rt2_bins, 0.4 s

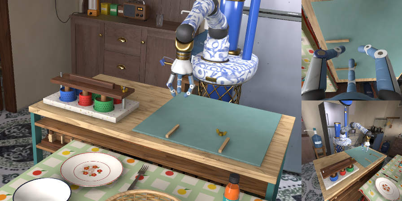R 674 33 158, -1 0 -100, -83 56 1, 38, tips 0 -27 146, 23 13 147, -23 13 147. Base. Camera 2033 528 698, -84 -39 -38, -44 90 6

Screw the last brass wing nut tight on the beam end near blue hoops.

0 123 204 92 128 128 174 187 128 128 128 128 128 128 128 128 128 128 128 128
